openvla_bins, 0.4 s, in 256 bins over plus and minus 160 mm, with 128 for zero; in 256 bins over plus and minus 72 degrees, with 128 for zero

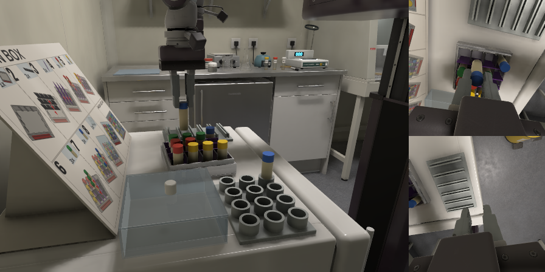R -35 -212 798, 0 94 34, -20 -34 92, 22. L -49 -79 618, 1 94 34, 97 -9 24, 21. Base. Camera 276, 0 -94 -34

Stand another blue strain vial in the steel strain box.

128 128 128 128 128 128 61 128 163 141 128 128 128 45 128 128 128
